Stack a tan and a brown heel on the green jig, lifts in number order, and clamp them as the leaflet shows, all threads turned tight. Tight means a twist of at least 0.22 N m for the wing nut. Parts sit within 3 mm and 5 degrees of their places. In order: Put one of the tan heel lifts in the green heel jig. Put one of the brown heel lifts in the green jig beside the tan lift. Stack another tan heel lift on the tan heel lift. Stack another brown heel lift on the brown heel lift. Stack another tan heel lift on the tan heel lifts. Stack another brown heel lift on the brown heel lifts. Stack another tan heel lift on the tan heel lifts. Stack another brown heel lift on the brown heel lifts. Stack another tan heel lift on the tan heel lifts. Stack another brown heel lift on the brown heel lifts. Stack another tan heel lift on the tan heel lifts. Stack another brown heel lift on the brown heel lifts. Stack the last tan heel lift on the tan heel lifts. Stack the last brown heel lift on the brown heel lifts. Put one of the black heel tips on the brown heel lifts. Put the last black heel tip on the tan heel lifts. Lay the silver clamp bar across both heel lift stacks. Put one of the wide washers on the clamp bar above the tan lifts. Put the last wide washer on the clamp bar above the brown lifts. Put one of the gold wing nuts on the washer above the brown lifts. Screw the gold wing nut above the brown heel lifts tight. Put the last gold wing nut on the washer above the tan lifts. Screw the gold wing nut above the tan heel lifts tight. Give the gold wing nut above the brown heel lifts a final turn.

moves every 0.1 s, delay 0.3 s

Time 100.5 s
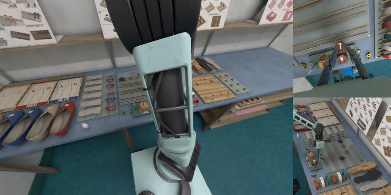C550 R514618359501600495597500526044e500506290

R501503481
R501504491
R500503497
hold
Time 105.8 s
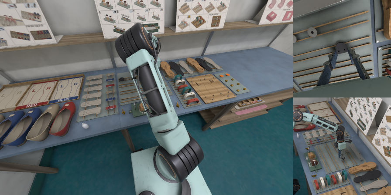C550 R506631406500600500596500527041e489532326

R504479469
R506484455e500469462
R507490450e502471460
R506494449e507473460
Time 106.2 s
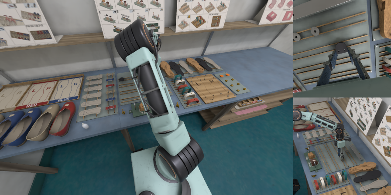C550 R506626406500600500596500526041e490528322

R507495448e512474459
R507496448e518475459
R507496448e525476457
R507495448e533478456
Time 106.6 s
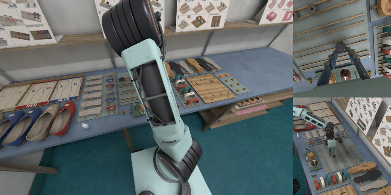C550 R510620383500600501596500527041e492514304

R507496448
R506498454
R505500463
R504503475
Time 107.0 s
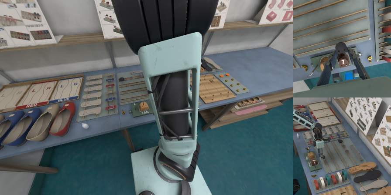C550 R513618360500600501596500527041e505503284

R503504488499501500500
R500504496
R500502498
hold
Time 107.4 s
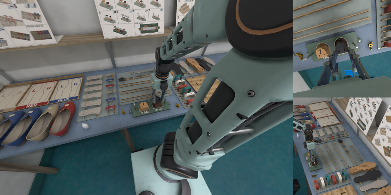C550 R515618344500600501596500527041e530499272

hold
hold
hold
R500501501499499500500
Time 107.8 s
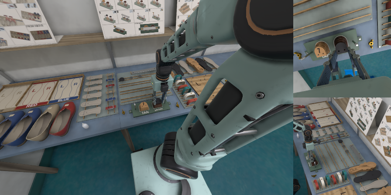C550 R516619343500600500596500526041e530499272

R500503501498498499500
R500504500
R500505500500500500500
R500505500
R500504500
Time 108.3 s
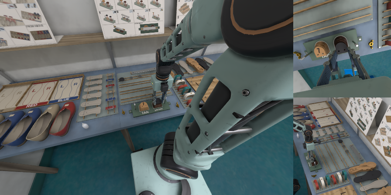C550 R516620343500600498596500528041e526499273

hold
hold
hold
R500500500500500500510
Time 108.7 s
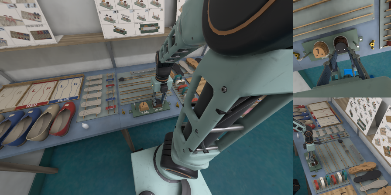C550 R516622343500600498596500528041e523499274

R500500500500500500507
hold
hold
R499494501
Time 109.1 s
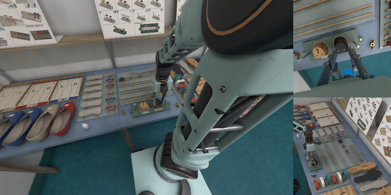C550 R516622343500600498596500528049e523499274

R498483502
R491479509
R477482523
R464491533
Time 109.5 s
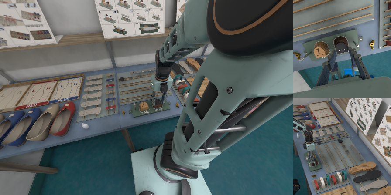C550 R516621343500600498596500528048e525499274

R460499537e425514525
R460504538501501500500e436519527
R460506538e451521528
R461506537e461521528
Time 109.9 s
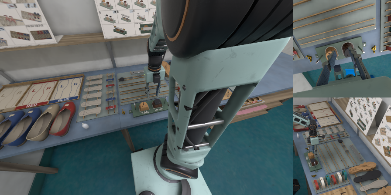C550 R506614351501600498596500528048e514500277

R461506538501501501500e466523528
R461506537
R460506537
R460505538502501501500
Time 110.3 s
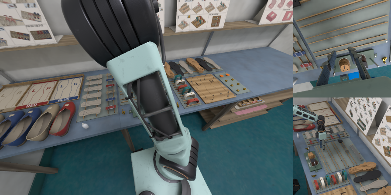C550 R486616369501600498596499527048e489509289

R462505537
R462505537
R461506538501501501500e484535530
R462507537
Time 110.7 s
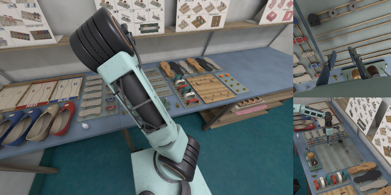C550 R471618384501600498597500526048e477521301

R461510537
R470516529
R481521519
R491519510
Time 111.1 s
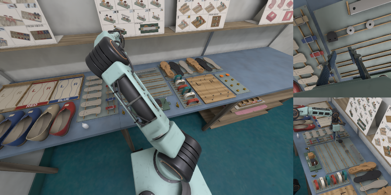C550 R453621400501600499597500524048e470537316

R496514505
R499508501
hold
R500499500501500500500
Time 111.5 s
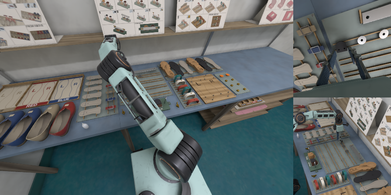C550 R444630409500600499597500524048e469550326

hold
hold
R501500500500500500483
hold
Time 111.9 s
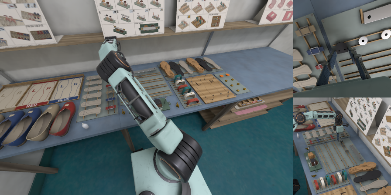C550 R443631409500600500597500524048e469550325

R500500500
hold
hold
hold
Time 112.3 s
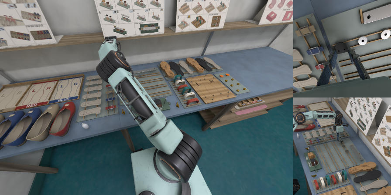C550 R444631409500600500597500524042e469550325

R500494499
R501484498
R507477490
R517478475e498467472
R526484462
